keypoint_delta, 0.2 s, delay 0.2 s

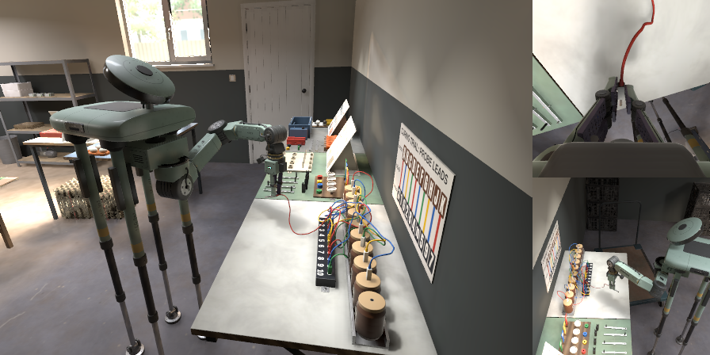R 18 544 1186, -3 100 2, -53 0 -85, 11. Base. Camera 1501, -1 38 93, 100 3 0

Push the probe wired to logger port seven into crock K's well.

R538446448542496465557496482 B500500500
